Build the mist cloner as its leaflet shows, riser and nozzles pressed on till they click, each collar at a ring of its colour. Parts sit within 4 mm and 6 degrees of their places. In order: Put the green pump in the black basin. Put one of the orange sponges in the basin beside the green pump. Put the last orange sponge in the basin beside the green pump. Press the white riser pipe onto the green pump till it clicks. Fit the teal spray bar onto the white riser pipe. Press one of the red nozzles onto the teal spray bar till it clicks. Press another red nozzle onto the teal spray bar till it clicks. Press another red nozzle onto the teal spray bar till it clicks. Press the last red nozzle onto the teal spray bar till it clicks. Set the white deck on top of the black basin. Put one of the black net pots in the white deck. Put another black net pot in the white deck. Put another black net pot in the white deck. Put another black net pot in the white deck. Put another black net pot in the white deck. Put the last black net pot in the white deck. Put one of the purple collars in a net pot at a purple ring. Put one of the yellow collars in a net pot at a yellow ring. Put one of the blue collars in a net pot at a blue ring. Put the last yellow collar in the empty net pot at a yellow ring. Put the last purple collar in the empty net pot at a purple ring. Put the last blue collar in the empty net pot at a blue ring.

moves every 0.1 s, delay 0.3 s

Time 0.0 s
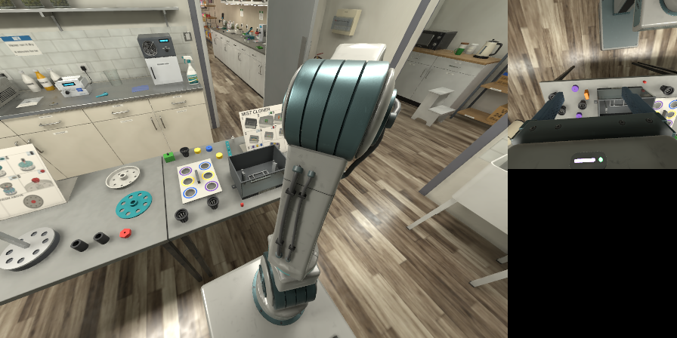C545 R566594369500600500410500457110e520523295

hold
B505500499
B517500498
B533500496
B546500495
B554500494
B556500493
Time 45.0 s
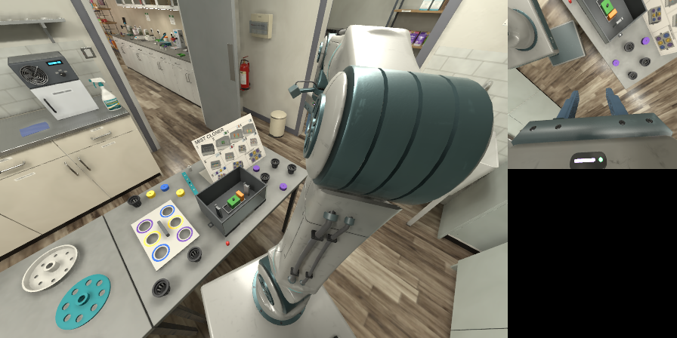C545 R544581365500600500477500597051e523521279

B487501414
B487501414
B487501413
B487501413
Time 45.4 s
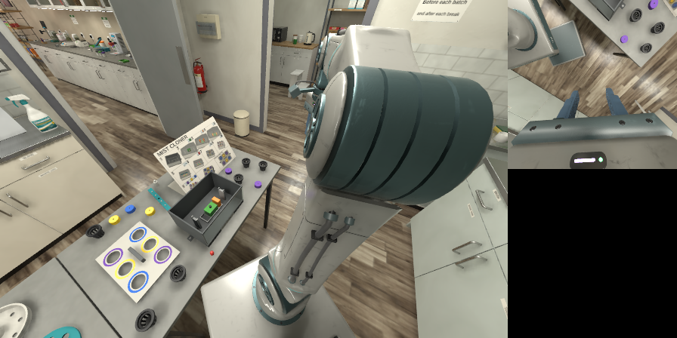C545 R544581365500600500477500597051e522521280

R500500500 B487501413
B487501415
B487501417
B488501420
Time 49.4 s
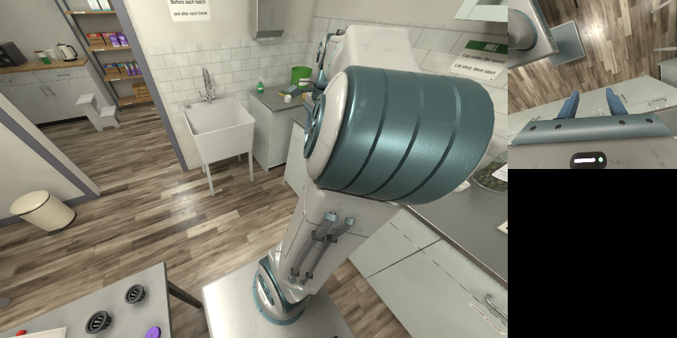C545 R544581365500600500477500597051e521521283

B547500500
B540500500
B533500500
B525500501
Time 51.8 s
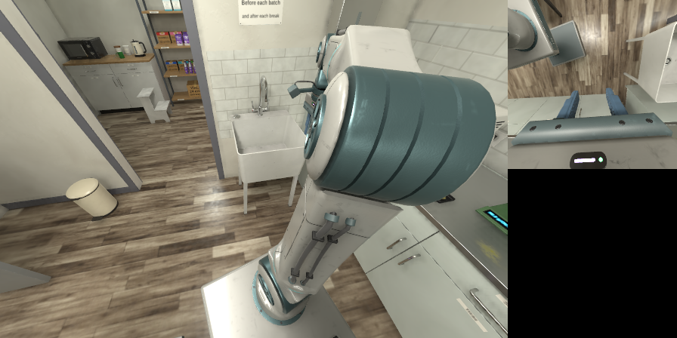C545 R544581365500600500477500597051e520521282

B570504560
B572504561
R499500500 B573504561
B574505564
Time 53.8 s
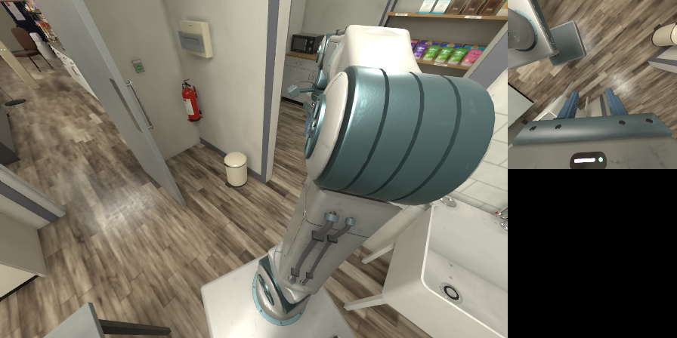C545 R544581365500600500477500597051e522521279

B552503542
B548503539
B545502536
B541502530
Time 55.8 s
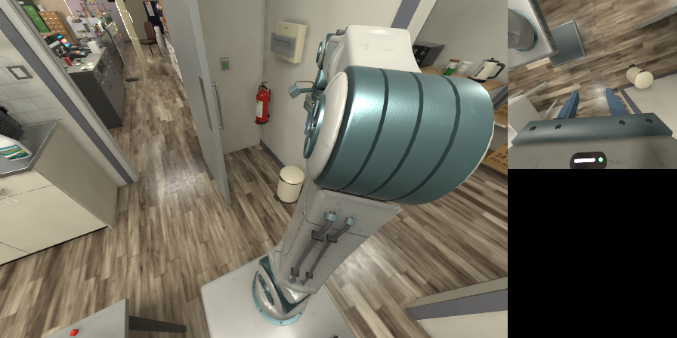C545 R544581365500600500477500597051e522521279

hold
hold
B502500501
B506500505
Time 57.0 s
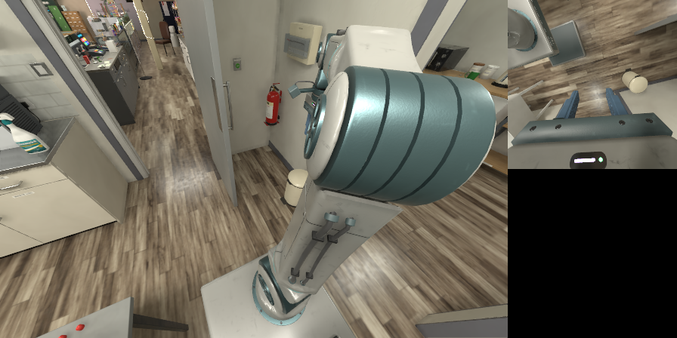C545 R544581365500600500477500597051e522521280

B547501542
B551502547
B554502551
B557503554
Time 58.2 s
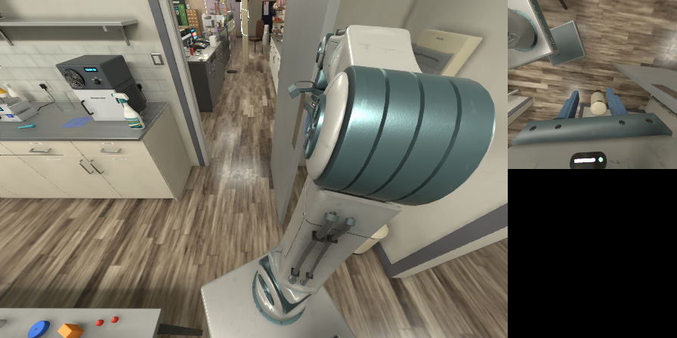C545 R544581365500600500477500597051e520521283

B576505568
B576505568
B576506569
B576506569
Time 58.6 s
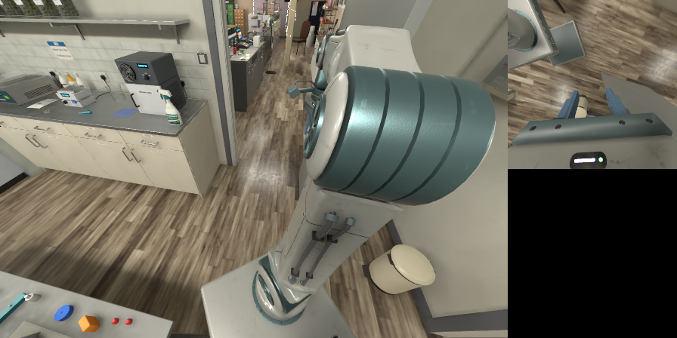C545 R544581365500600500477500597051e520521283

B576505567
B575505565
B574505566
B573505566
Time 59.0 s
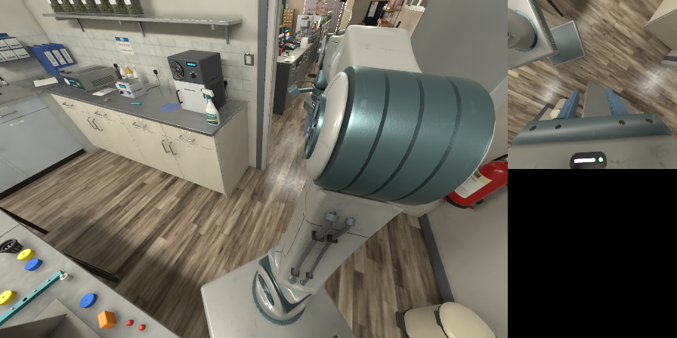C545 R544581365500600500477500597051e522521279

B571505562
B568505560
B566504558
B564504554
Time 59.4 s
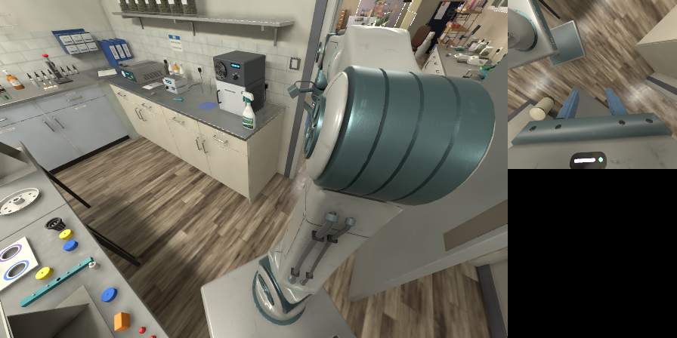C545 R544581365500600500477500597051e520521283

B561504552
B558503549
B554503545
B550502542
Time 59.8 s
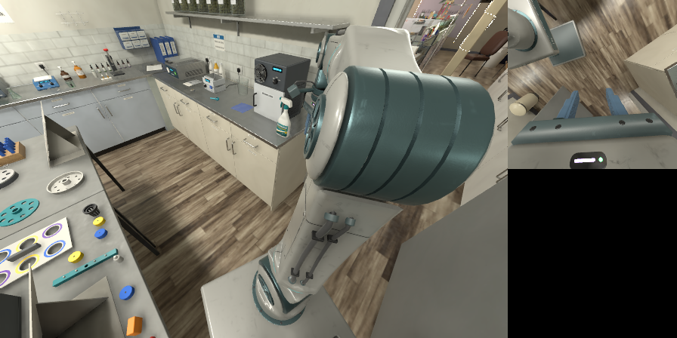C545 R544581365500600500477500597051e520521282

B547502539
B543502534
B539501532
B534501527
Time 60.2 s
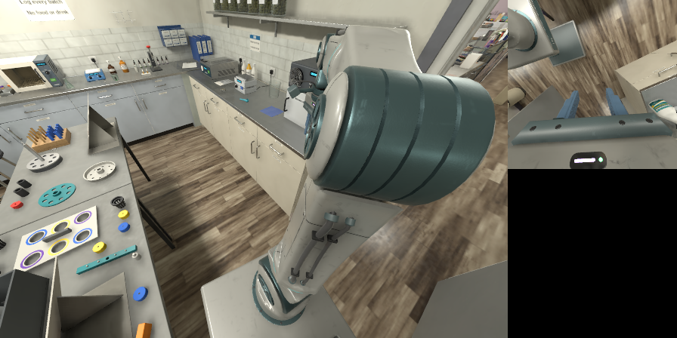C545 R544581365500600500477500597051e522521279

B530501523
R501500499 B525501519
B520500514
B515500510
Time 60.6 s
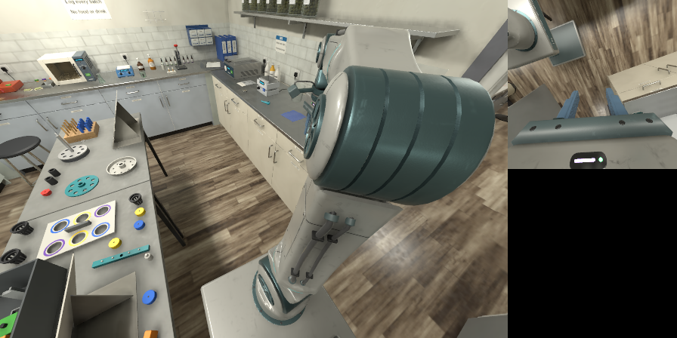C545 R544581365500600500477500597051e522521279

B511500508
B506500506
hold
hold
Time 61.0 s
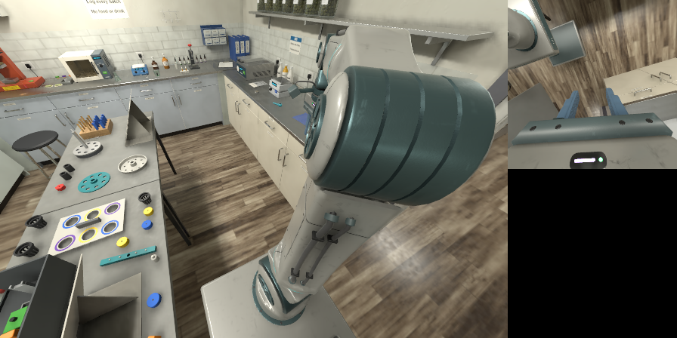C545 R544581364500600500477500597051e522521279

B500500500
B505500500
B513500500
B523500500
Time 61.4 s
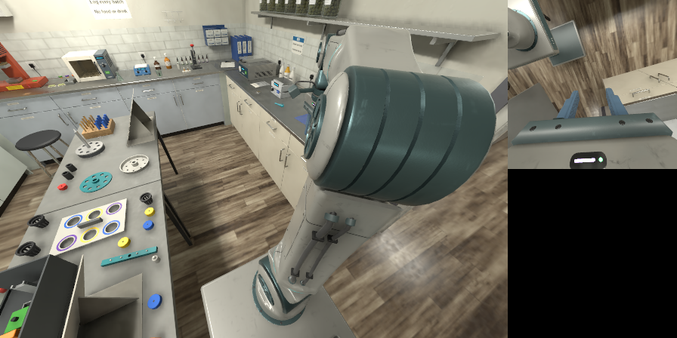C545 R544581365500600500477500597051e522521280

B533500497
B542500495
B549499495
B556499495
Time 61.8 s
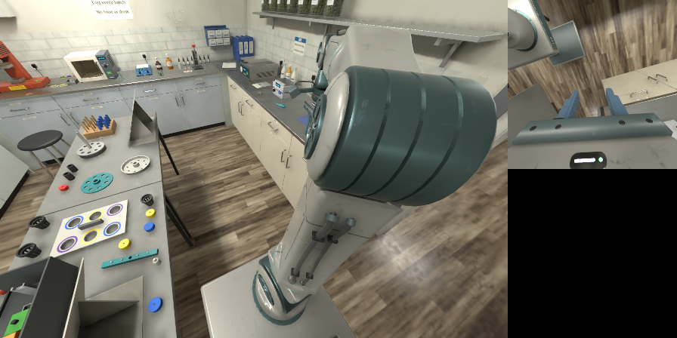C545 R544581365500600500477500597051e521521282

B562499497
B566499499
B569499499
B570499499
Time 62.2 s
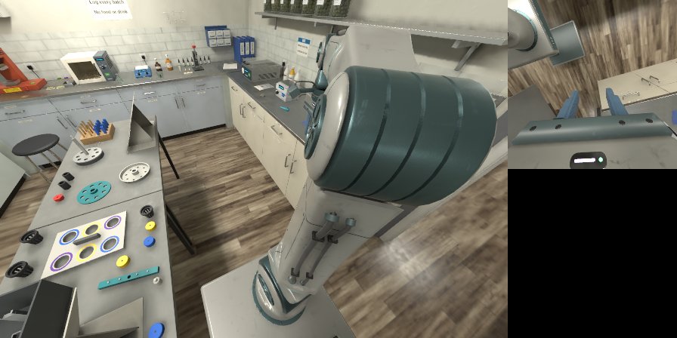C545 R544581365500600500477500597051e522521280

B570499500
B568499500
B565499501
B560500501
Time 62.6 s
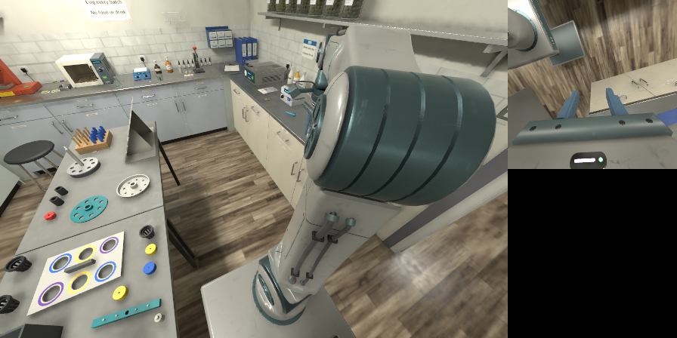C545 R544581364500600500477500597051e521521283

B555500502
B548500501
B539500500
B530500500
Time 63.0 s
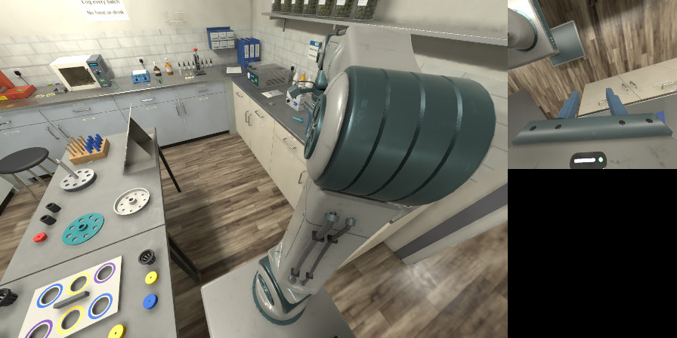C545 R544581364500600500477500597051e521521282

B520500500
B511500500
B503500502
B500500507
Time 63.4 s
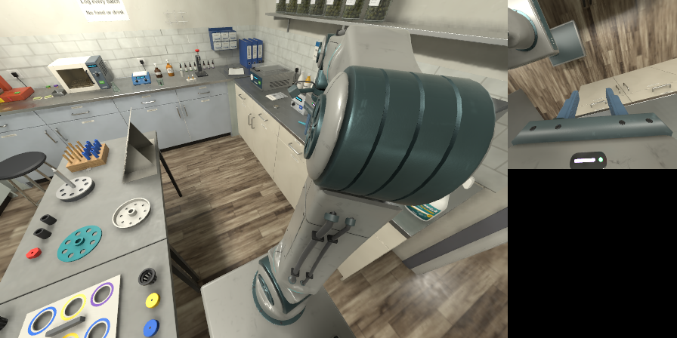C545 R544581364500600500477500597051e522521280

B500500515
B501500523
B502500530
R499500500 B502500536
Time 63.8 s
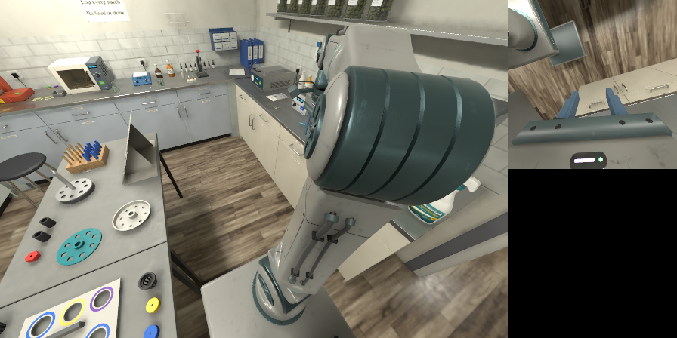C545 R544581365500600500477500597051e522521280

B502500542
B502500548
B503500553
B503500559
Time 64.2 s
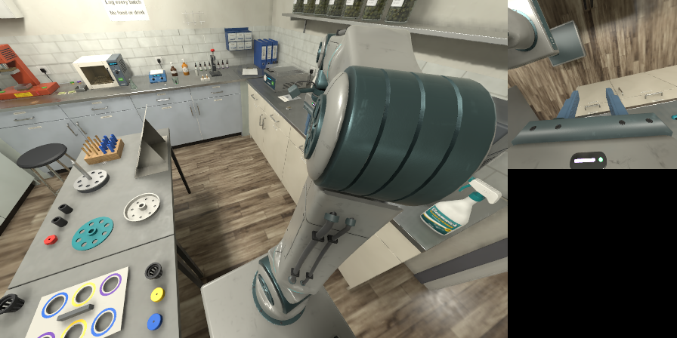C545 R544581365500600500477500597051e522521279

B504500564
B504500569
B504500573
B504500577
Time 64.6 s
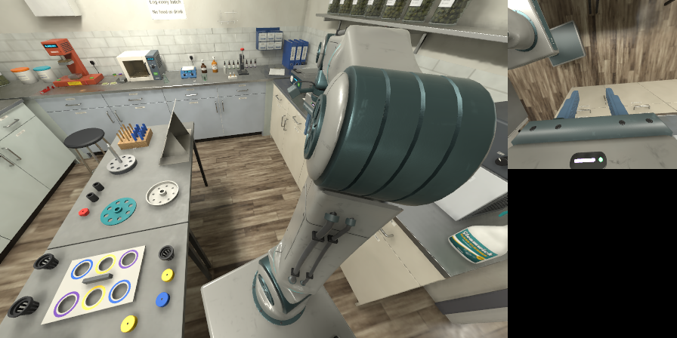C545 R544581365500600500477500597051e522521279

B504500580
R499500500 B504500583
B504500585
B505500587
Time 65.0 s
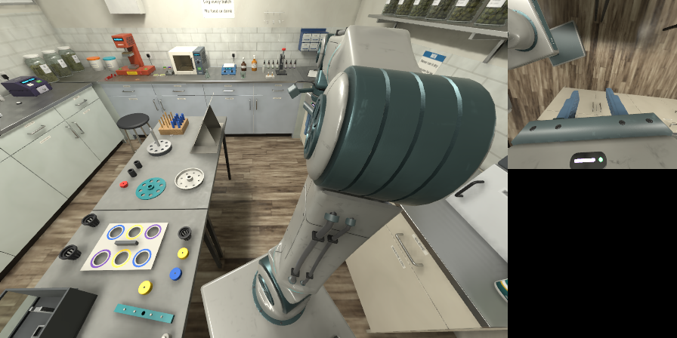C545 R544581365500600500477500597051e522521279

B505500588
B505500588
B505500588
B505500587
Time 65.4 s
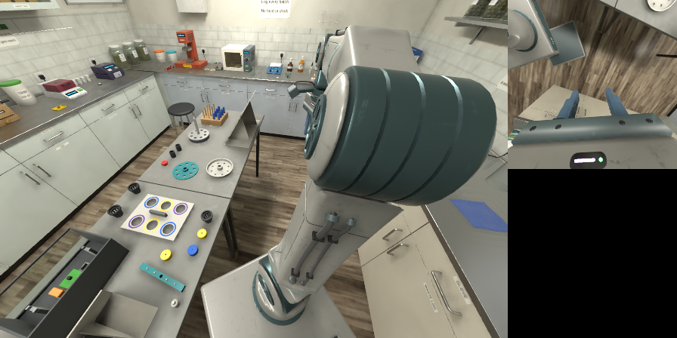C545 R543581365500600500477500597051e522521279

B504500586
B504500583
B504500581
B505500577
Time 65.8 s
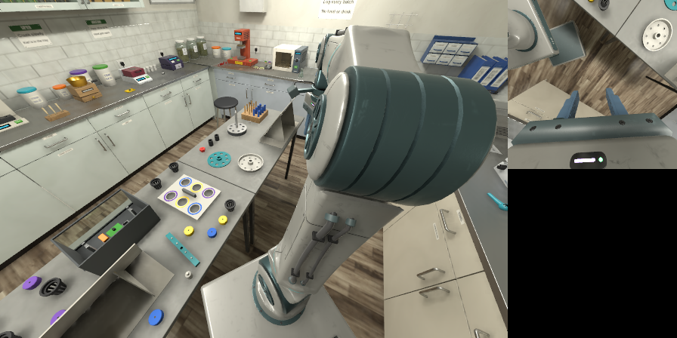C545 R543581365500600500477500597051e522521279

B504500574
B504500569
B504500565
B504500559
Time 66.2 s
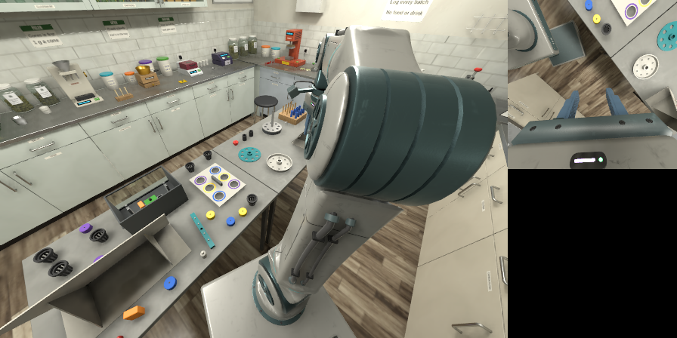C545 R543581365500600500477500597051e522521279

B503500554
R501500500 B502500547
B502500541
B502500534
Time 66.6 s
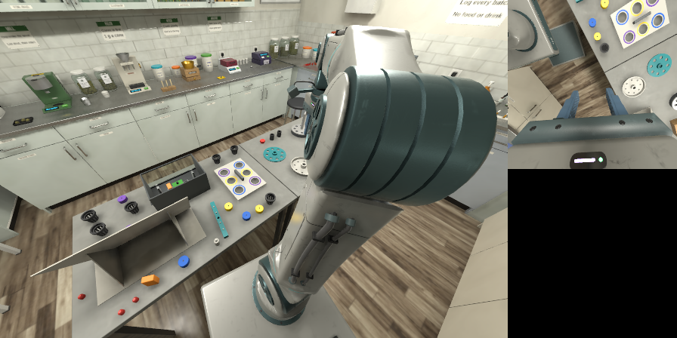C545 R543581364500600500477500597051e522521279

B502500527
B501500520
B501500514
R501500499
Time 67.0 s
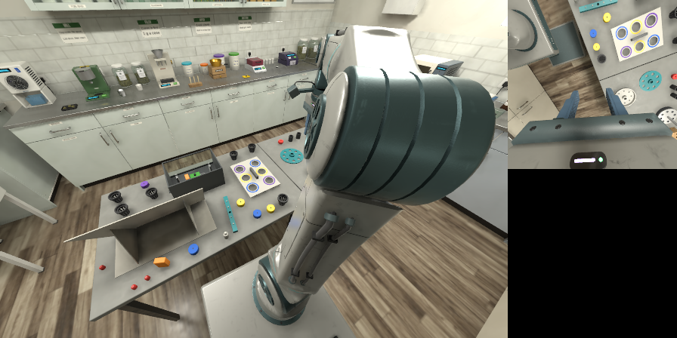C545 R544581365500600500477500597051e522521279

R501500500
hold
hold
hold
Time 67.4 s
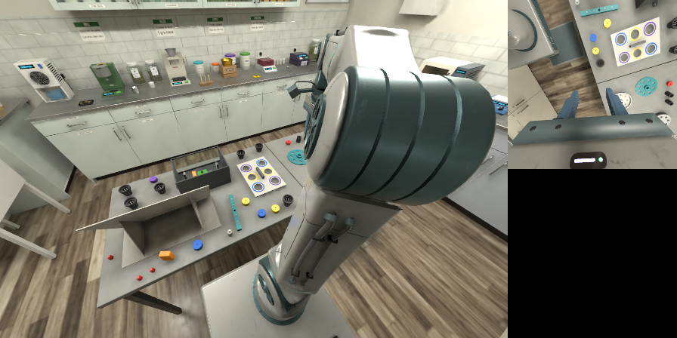C545 R544581364500600500477500597051e522521279

R494498497500499500500 B500500500
R486497494500497499511
R474505489500495499500
R465515485501493499500
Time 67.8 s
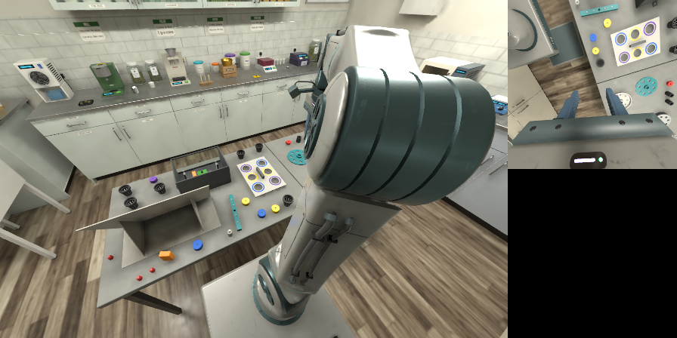C545 R544581365500600500477500597051e522521279

R460523483501491499500
R458527482501490498500
R457530482500489498500
R457530482500488498500
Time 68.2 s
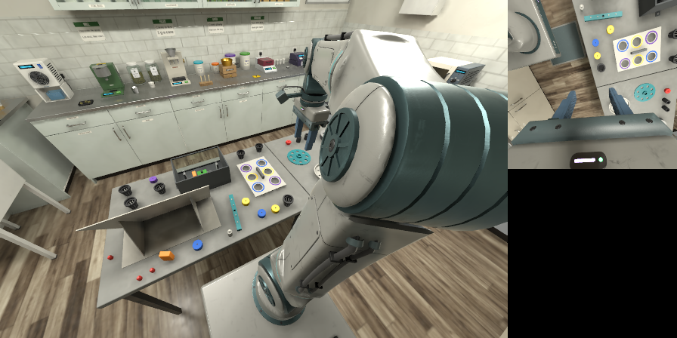C545 R532585359501600501469500595062e527522270

R457529482501487499500
R458529482501487499500
R458530482501487498500
R457530482502486498500
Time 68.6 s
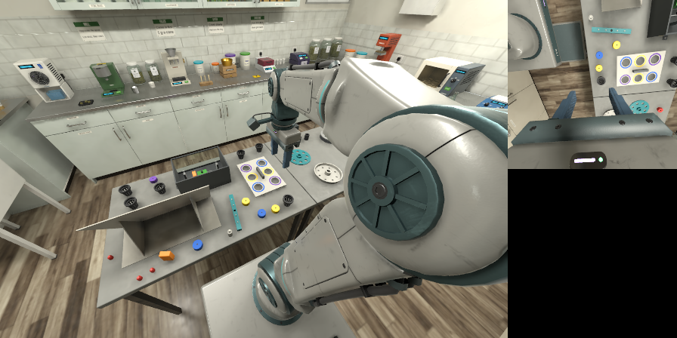C545 R514597352505600502454501589062e529522266

R457529482502486499500
R457529482502486499500
R457530483502485499500
R457530483502485499500
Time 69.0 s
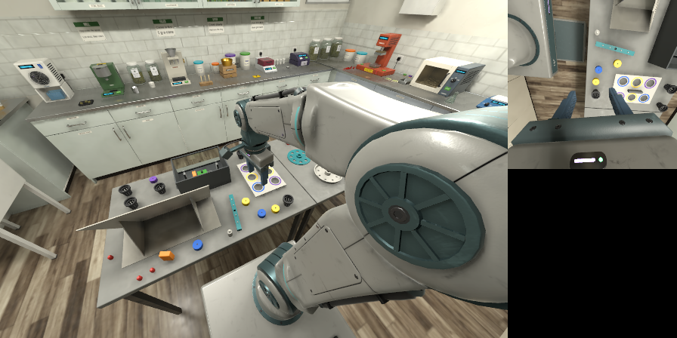C545 R498609345507600505439501579062e529522266

R457529482502485499500
R457529482502485499500
R456530483502485499500
R456530483502485499500
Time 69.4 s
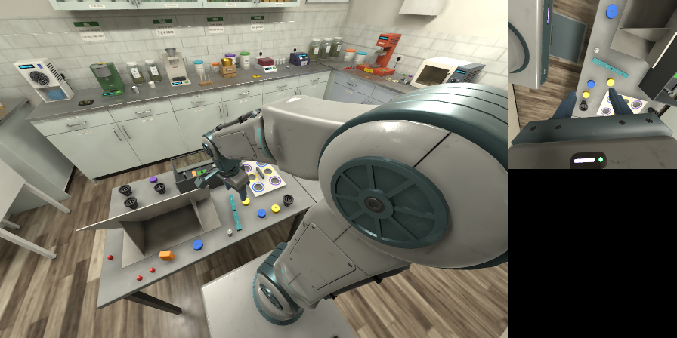C545 R477623336508599510422500562062e521521273

R456529482502485499500
R456529482502486500500
R456529483502486500500
R456530483502486500500
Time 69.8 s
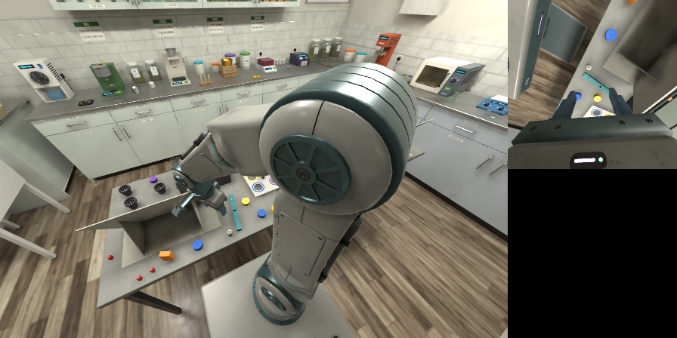C545 R461634330508599514411501546062e512521280

R456530483503487500500e454513509
R456529482503487500500
R456529482502488500500
R457529483502489500500
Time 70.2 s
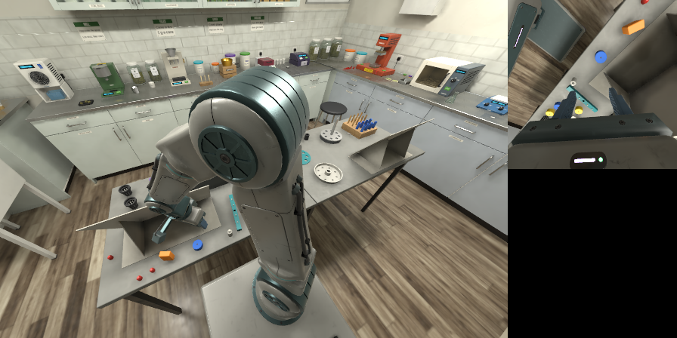C545 R443647322506598519404501527062e494524288

R460529484502490501500
R463528485502491501500
R471526488501493501500
R478523491501494500500
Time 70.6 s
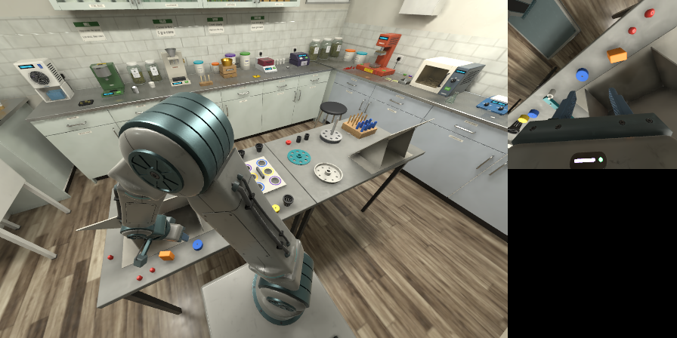C545 R422661313503597524400501507062e470534289

R487518495501496500500
R493514497
R497507499500499501500
hold
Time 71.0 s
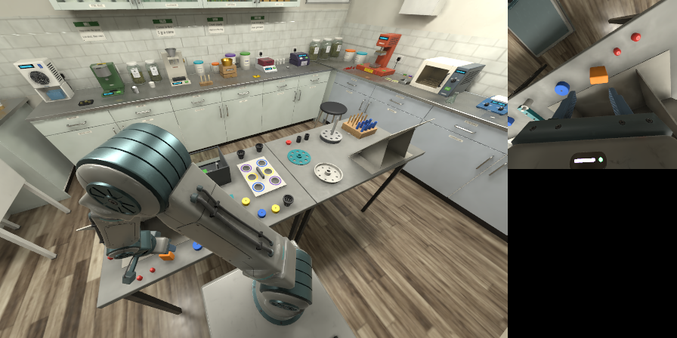C545 R411670309500597525400501498062e460541288

hold
R498507502
R496515502
R497521502
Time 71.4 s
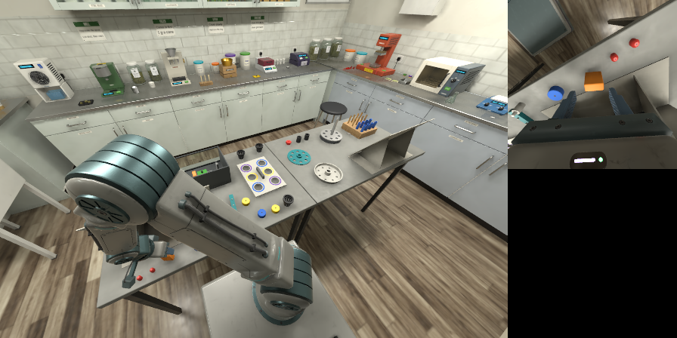C545 R409674308499597526400500496062e457543287

R499521501
R500517500
R500511500
R500505500
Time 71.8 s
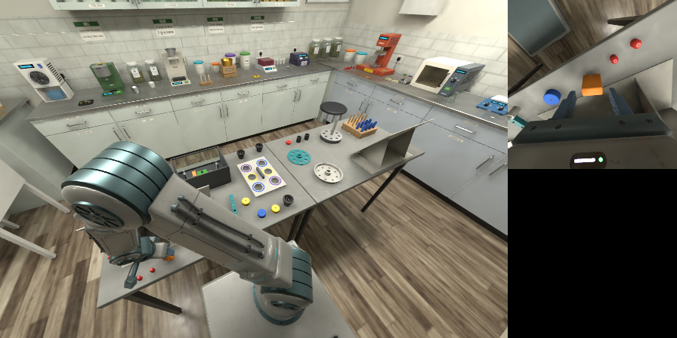C545 R408681309499597526400500496062e451548287

hold
hold
R500500500500499500472
hold
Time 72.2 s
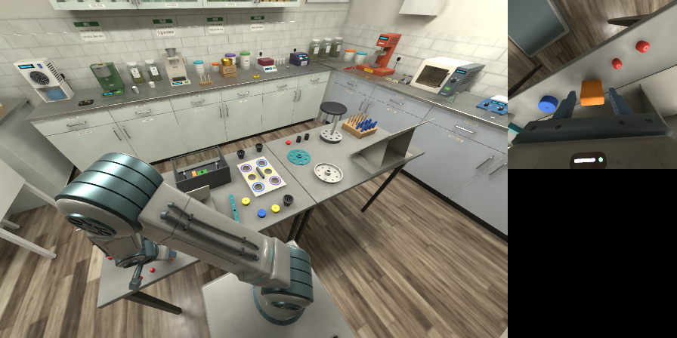C545 R408685309499597526400500496062e449550286

R500500500500500500500
hold
hold
R501500500500500500492
